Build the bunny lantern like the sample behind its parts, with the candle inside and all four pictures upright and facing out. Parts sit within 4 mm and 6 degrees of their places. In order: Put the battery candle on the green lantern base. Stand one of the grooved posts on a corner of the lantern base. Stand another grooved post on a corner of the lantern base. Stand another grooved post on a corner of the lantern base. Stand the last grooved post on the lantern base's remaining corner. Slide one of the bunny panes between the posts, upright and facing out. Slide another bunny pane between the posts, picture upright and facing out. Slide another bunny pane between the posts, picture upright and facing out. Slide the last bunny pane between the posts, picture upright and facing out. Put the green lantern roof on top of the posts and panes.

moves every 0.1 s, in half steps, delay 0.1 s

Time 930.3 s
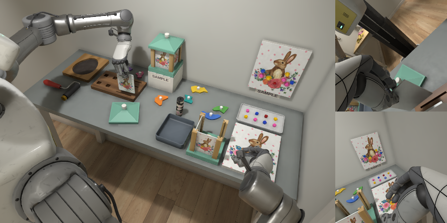C545 R564671372467567567590500544030t515527634i525574635m506574635r489574631e518686267 L458683491524597493529500596000t517458634i526443635m507442635r489456565e381623478

L578444437497464500500t501489496r500499497e518484501
L578444437498464497500t500489496e518482501
L578444437498464497500t500489496r500499498e523482500
L577446435497464500500t500489497e524484499
L577446435497464500500t500489497r500499499e532480499
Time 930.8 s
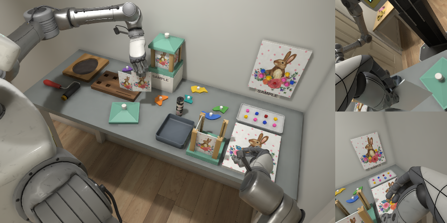C545 R564670372467567567590500544030t515527634i525574635m506574635r489574631e518686267 L479668475525597500496501600000t517457634i526443635m507442635r489454561e385617478

L579446436498462497500t500489496
L581446435498462497500t500489496
L581454435498464497500t500489496
L584468432498464497500t500490496e551482494
L587484430500462497500t500490496e557484490
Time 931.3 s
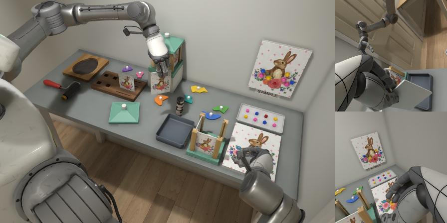C545 R564671372467567567590500544030t515527634i525574635m506574635r489574631e518686267 L501655459524597507463503593000t517457634i526443635m507442635r489454560e394612478

L589494429500462497500t500489497e564486485
L588498427499464496500t500489497
L588500427499464496500t500489497
L588498427499464496500t500489496
L589498429499464496500t500489496
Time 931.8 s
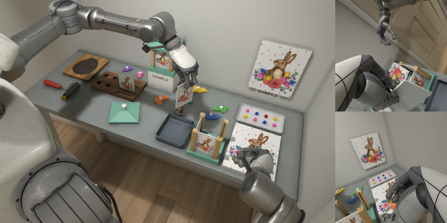C545 R564671372467567567590500544030t515527634i525574635m506574635r489574631e518686267 L525655440521597514434504575000t517457635i526443635m507442635r489454560e412607473

L589498429499464496500t499489496
Re502502503 L587500430499464496500t499490496e592502449
L587498430502464496500t499490496
L586498431502464496500t499489496
L579500436501466494500t499489497i499506498
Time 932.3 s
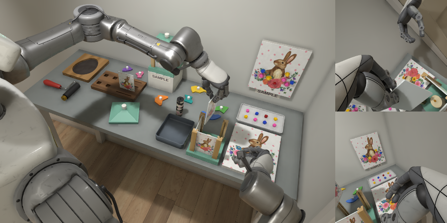C545 R564671372467567567590500544030t515527634i525574635m506574635r489574631e518686267 L549655422516597519413505549000t517458634i526443635m507442635r489454560e435607461

L552512456501478494500t499489497
L523524478500488497500t499489497
L505520496t499490496
L498506501t499490496
Lt499490496
